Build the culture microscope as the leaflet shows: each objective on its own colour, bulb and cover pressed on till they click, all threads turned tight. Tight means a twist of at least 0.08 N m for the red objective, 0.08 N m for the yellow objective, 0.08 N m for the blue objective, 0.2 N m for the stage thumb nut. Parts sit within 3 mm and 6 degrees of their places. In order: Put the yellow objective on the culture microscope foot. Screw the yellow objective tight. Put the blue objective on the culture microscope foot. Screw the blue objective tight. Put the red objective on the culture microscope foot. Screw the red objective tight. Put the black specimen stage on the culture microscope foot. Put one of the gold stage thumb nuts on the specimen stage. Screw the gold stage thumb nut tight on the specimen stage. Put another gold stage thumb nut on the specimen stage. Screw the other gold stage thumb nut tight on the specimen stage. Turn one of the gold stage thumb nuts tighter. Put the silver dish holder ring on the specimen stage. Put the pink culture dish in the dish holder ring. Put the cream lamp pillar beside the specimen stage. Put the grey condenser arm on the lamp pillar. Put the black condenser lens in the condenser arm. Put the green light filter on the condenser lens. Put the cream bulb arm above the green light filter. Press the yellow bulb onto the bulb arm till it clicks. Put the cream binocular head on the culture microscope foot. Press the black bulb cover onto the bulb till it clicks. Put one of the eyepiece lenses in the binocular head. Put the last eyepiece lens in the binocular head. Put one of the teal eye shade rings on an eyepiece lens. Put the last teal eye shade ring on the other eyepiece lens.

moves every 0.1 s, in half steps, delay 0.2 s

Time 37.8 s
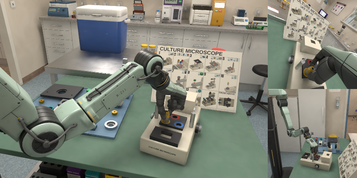C528 R534617417501600499580500560009t517536649i523574650m508554584r486550574e446589349

Rt499496500i501504500
Rt494498500i506502500
R500500500t488503500i512498500
Rt485507500i514493500
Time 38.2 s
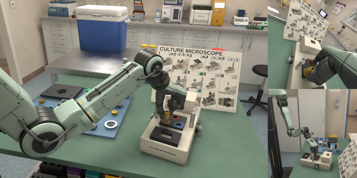C528 R534617417501600499580500560014t519532649i521577650m508554584r486550574e446589349

Rt489509500i510492500
Rt496508500i503492499
Rt504509499i498492498
Rt507508499i495492498
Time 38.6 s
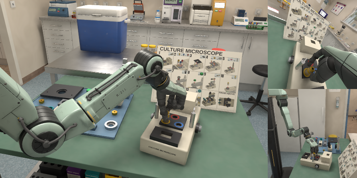C528 R534617417501600499580500560007t503537649i537572651m508554584r486550574e446589349

Rt507504500
Rt506502500i496496499
Rt507502500i496496499
Rt508503499i495496498
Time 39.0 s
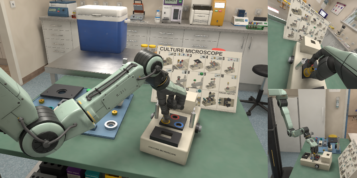C528 R534617417501600499580500560000t505543649i535567650m508554584r486550574e446589349

Rt509503499i494496498
Rt510503498i493496497
Rt511504498i494495497
Rt510506499i494494498
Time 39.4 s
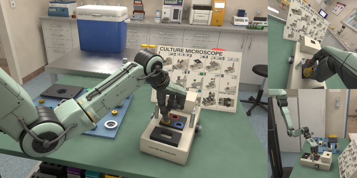C528 R534617417501600500580500560004t509539649i531570651m508554584r486550574e446589349

Rt509507498
Rt504499500i497501500
Rt502497500i499503500
Rt501496500i500504500
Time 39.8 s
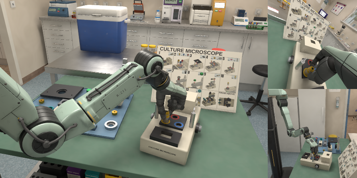C528 R534617417501600499580500560009t517536649i522574651m508554584r486551574e446589349

Rt497497500i504503500
Rt490500500i509500500
Rt486505500i514495500
Rt487509500i513492500
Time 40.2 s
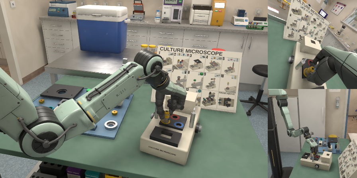C528 R534617417501600499580500560015t518532649i522577651m508554584r486550574e446589349

Rt493509500i506492499
Rt501508499i499492498
Rt506508499i495492498
Rt507507499i495492498
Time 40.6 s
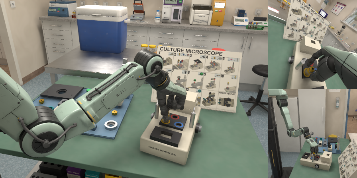C528 R534617417501600499580500560004t502539649i538570651m508554584r486551574e446589349

Rt506503500i496495499
Rt507502500i496496498
Rt508502500i495496498
Rt509502499i495496498
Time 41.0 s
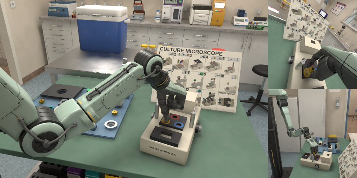C528 R534617417501600499580500560000t505543649i535567650m508554584r486550574e446589349

Rt510503499i494496498
Rt510504499i493495498
Rt510505499i493495498
Rt509506498
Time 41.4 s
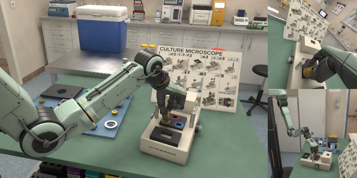C528 R534617417501600499580500560005t510539649i530571651m508554584r486550574e446589349

Rt508507498i498493498
Rt503498499i499502499
Rt502495500i500505500
Rt499496500i502504500
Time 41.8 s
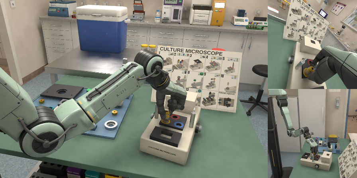C528 R534617417501600499580500560009t518536649i522574651m508554584r486550574e446589349

Rt493499500i507501500
Rt487504500i512496500
Rt485508500i513493500
Rt490509500i509492500
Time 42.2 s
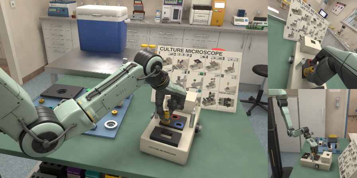C528 R534617417501600499580500560015t517532649i525578650m508554584r486550574e446589349

R500500500t498508500i502493499
Rt505508499i497492498
Rt507508499i495492498
Rt507504500i496495499
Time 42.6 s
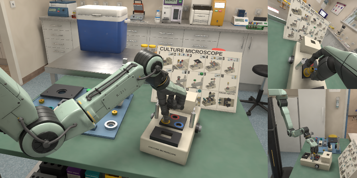C528 R534617417501600499580500560002t503541649i538569650m508554584r486550574e446589349

Rt506502500i496496499
Rt507502499i496496498
Rt508502499i495497498
Rt509502499i494497498
